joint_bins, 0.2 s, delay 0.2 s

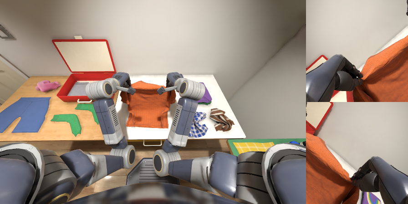R joints -61 36 56 117 -16 -79 -22, 522 -91 1002, 33 6 -94, 93 16 34, 0, tips 14 44 124, 22 51 126, 4 52 126, -12 47 122, -27 49 109. L joints -35 26 36 119 -2 -84 -16, 522 143 1003, 34 -6 -94, -92 16 -35, 0, tips 14 -40 125, 22 -51 126, 3 -51 126, -12 -47 121, -28 -49 110. Torso joints 579. Base. Head 0 54. Camera 105 0 1430, 58 0 -81, 0 -100 0

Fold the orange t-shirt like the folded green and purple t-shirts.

123 124 129 133 128 126 131 0 128 128 128 128 128 128 128 128 128 128 128 128 128 128 128 127 124 128 134 129 126 130 0 128 128 128 128 128 128 128 128 128 128 128 128 128 128 128 128 135 128 128 128 128
